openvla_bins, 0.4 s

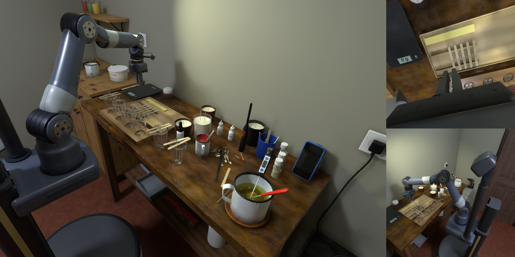R -299 -253 1215, -4 84 54, 71 41 -57, 9. Base. Camera 618, 4 -84 -54

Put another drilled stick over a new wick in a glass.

104 156 68 129 124 125 14 128 128 128
